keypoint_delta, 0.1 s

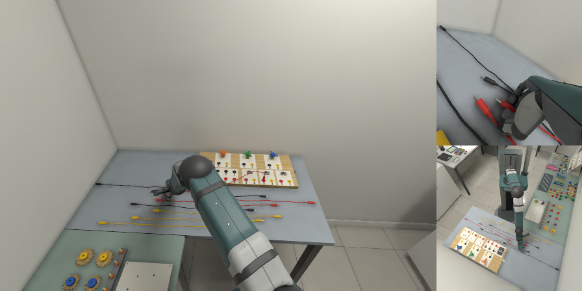R -266 878 656, -27 96 -5, -20 0 98, 7, tips 18 31 105, 18 63 107, 6 44 74. Base. Camera 873, 0 63 77, 100 0 0

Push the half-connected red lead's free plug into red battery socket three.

R501502500501501496499501505t499497502i500501501m500500501 B500500500
